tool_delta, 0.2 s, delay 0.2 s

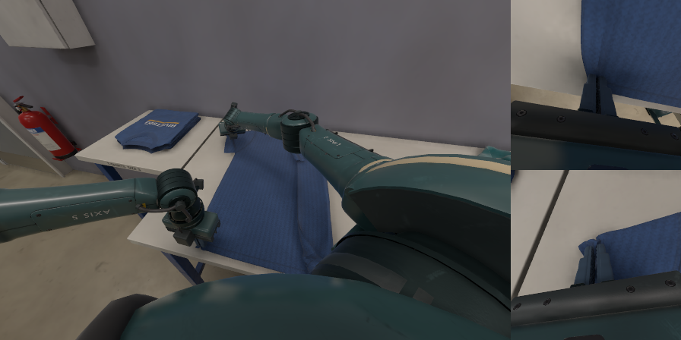R -117 439 728, -18 72 67, 97 2 24, 5. L -141 442 199, 0 100 0, 97 0 -24, 3. Base. Head -36 43. Camera 1276, 0 68 73, 100 0 0

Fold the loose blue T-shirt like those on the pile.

R496504503500499500502 L499500504500499500497 B500500500
